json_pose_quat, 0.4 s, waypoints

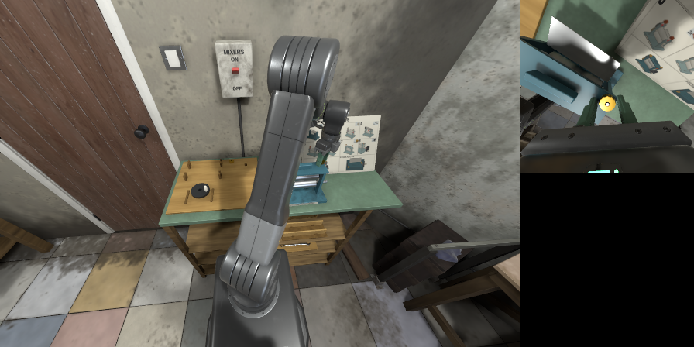R 471 -332 186, 0 0 -100, 63 -77 0, 37. Base. Head -5 44. Camera -87 -9 684, 71 -7 -70, -9 -100 0
{"arm": {"position": [0.471, -0.332, 0.186], "rotation": [0.000, 0.942, 0.336, 0.001], "gripper": 0.037}, "base": [0.000, 0.000, 0.000], "head": [-0.092, 0.775]}

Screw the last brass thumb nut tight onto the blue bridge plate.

{"arm": {"position": [0.472, -0.327, 0.208], "rotation": [0.003, 0.938, 0.347, -0.001]}}
